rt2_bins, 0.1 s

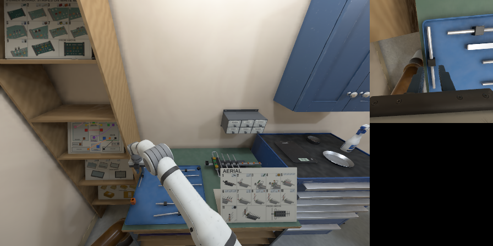R 606 456 865, 0 0 -100, 1 -100 0, 28. Base. Camera 14 148 1619, 86 -2 -51, -2 -100 0

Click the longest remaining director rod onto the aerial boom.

0 129 128 121 128 128 128 190 128 128 128
